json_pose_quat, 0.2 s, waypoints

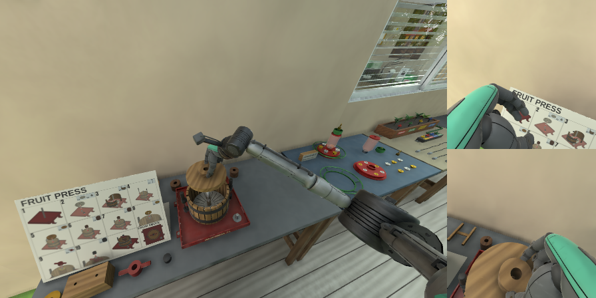R 511 29 288, -5 34 -94, 99 16 1, 31, tips 15 14 124, 16 74 125, 7 45 63, -10 43 56, -22 42 51. L 286 523 349, 58 -49 -65, -64 -77 1, 28, tips 15 -25 124, 24 -68 126, 6 -68 125, -10 -40 66, -22 -39 59. Base. Camera 94 -5 675, 81 -5 -58, -6 -100 0
{"right": {"position": [0.511, 0.029, 0.288], "rotation": [0.131, -0.639, -0.749, -0.117], "gripper": 0.031, "thumb": [0.015, 0.014, 0.124], "index": [0.016, 0.074, 0.125], "middle": [0.007, 0.045, 0.063], "ring": [-0.010, 0.043, 0.056], "little": [-0.022, 0.042, 0.051]}, "left": {"position": [0.286, 0.523, 0.349], "rotation": [0.147, 0.855, -0.305, 0.392], "gripper": 0.028, "thumb": [0.015, -0.025, 0.124], "index": [0.024, -0.068, 0.126], "middle": [0.006, -0.068, 0.125], "ring": [-0.010, -0.040, 0.066], "little": [-0.022, -0.039, 0.059]}, "base": [0.000, 0.000, 0.000]}

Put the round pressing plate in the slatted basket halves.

{"right": {"position": [0.509, 0.028, 0.273], "rotation": [0.136, -0.638, -0.748, -0.122], "gripper": 0.016, "thumb": [0.017, 0.037, 0.119], "index": [0.017, 0.051, 0.120], "middle": [0.007, 0.045, 0.062]}, "left": {"position": [0.286, 0.523, 0.350], "thumb": [0.014, -0.025, 0.124], "little": [-0.021, -0.039, 0.059]}}
